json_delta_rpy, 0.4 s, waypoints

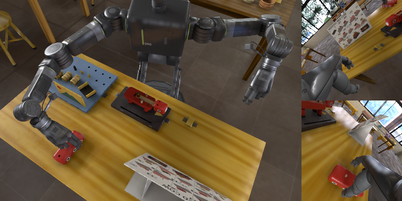R 643 -286 40, 0 0 -100, 30 96 0, 84, tips 15 -3 125, 24 96 126, 6 95 125, -10 41 66, -21 39 60. L 339 448 157, 0 -1 -100, -95 30 0, 58, tips 15 -10 125, 23 -83 125, 6 -83 125, -10 -41 66, -21 -39 60. Base. Camera 933 115 900, -54 -9 -83, -18 98 1

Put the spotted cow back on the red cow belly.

{"right": {"position": {"x": 0.0, "y": 0.0, "z": -28.0}, "rotation": {"roll": 0.3, "pitch": -0.1, "yaw": 0.5}, "grip": 0.77, "thumb": {"thumb_x": 0.0, "thumb_y": 4.0, "thumb_z": 0.0}, "index": {"index_x": 0.0, "index_y": -4.2, "index_z": 0.0}, "middle": {"middle_x": 0.0, "middle_y": -7.9, "middle_z": 0.0}, "ring": {"ring_x": 0.0, "ring_y": 0.1, "ring_z": 0.0}, "little": {"little_x": 0.3, "little_y": -0.1, "little_z": 0.1}}, "left": {"position": {"x": 0.0, "y": 0.0, "z": 0.1}, "thumb": {"thumb_x": 0.1, "thumb_y": -0.1, "thumb_z": 0.0}, "index": {"index_x": 0.0, "index_y": 0.8, "index_z": 0.1}, "middle": {"middle_x": 0.0, "middle_y": 0.7, "middle_z": 0.0}, "ring": {"ring_x": 0.0, "ring_y": 0.0, "ring_z": 0.1}, "little": {"little_x": 0.2, "little_y": 0.0, "little_z": 0.1}}, "base": {"forward": 0.0, "left": 0.4, "turn_left": 0.0}}
